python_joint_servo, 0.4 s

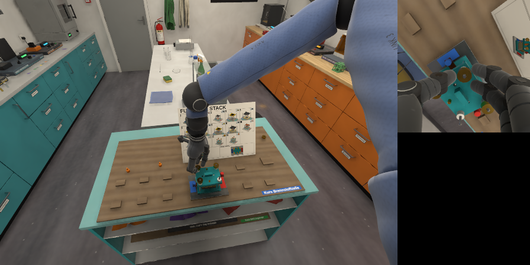R joints 113 19 -125 122 -56 4 -140, 599 -32 140, 1 0 -100, 85 -52 1, 24, tips 0 -24 176, 15 22 178, -15 22 178. Torso joints 777. Base. Head -4 42. Camera 141 -9 760, 74 -5 -67, -6 -100 0
arm.servo_j([1.974, 0.326, -2.185, 2.137, -0.981, 0.074, -2.449])
arm.gripper.move(0.024)
arm.move_thumb(0.000, -0.024, 0.176)
arm.move_index(0.015, 0.022, 0.178)
arm.move_middle(-0.015, 0.022, 0.178)
torso.move(0.777)
base.move(0.000, 0.000, 0.000)
head.move(-0.063, 0.733)

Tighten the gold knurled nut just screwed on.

arm.servo_j([1.979, 0.315, -2.220, 2.134, -0.942, 0.065, -2.822])
arm.move_middle(-0.015, 0.023, 0.178)
torso.move(0.779)
head.move(-0.066, 0.733)
